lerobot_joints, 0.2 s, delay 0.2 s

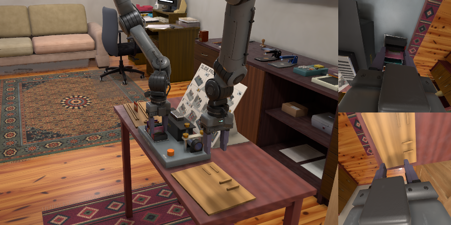R joints -1 76 -72 105 -19 -29 15, 129 -420 172, 0 0 -100, 99 -17 0, 50. L joints 23 5 -100 69 -39 -54 34, 140 -35 82, 0 1 -100, -99 17 1, 49. Torso joints 728. Base. Camera -540 -1175 718, 50 77 -39, 84 -54 1
{"right_j1.pos": -0.6, "right_j2.pos": 75.7, "right_j3.pos": -72.0, "right_j4.pos": 105.5, "right_j5.pos": -19.3, "right_j6.pos": -29.2, "right_j7.pos": 15.0, "right_grip.pos": 54, "left_j1.pos": 22.7, "left_j2.pos": 5.0, "left_j3.pos": -99.9, "left_j4.pos": 68.8, "left_j5.pos": -38.8, "left_j6.pos": -53.8, "left_j7.pos": 33.5, "left_grip.pos": 52, "t1.pos": 727.8, "forward.pos": 0.0, "left.pos": 0.0, "turn_left.pos": 0.0}

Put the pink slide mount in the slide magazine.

{"right_j1.pos": -0.6, "right_j2.pos": 75.7, "right_j3.pos": -72.0, "right_j4.pos": 105.5, "right_j5.pos": -19.3, "right_j6.pos": -29.2, "right_j7.pos": 15.0, "right_grip.pos": 54, "left_j1.pos": 22.7, "left_j2.pos": 5.0, "left_j3.pos": -99.8, "left_j4.pos": 68.8, "left_j5.pos": -38.9, "left_j6.pos": -53.8, "left_j7.pos": 33.6, "left_grip.pos": 68, "t1.pos": 727.7, "forward.pos": 0.0, "left.pos": -0.1, "turn_left.pos": 0.0}
